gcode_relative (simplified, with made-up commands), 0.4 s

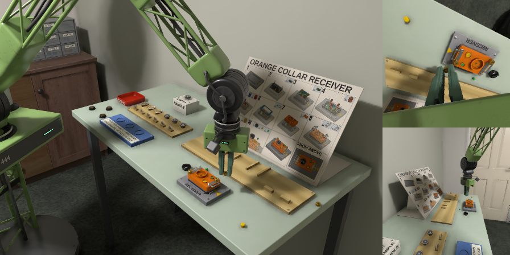R 905 -3 884, 1 0 -100, -100 -8 -1, 10. Camera 1069 -729 1410, -30 84 -46, 94 33 -1

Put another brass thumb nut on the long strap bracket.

G91 G1 X-38.4 Y18.9 Z0.3 A-0.2 B0.1 C34.9 S0.0
